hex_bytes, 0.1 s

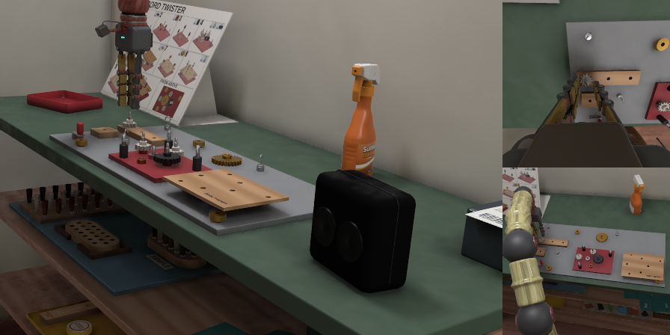R -272 338 1813, 0 100 -1, 61 0 -79, 29. Base. Camera 435, 2 26 97, 100 -7 0

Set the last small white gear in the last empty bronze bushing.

7F57FF858800800800C79800800800
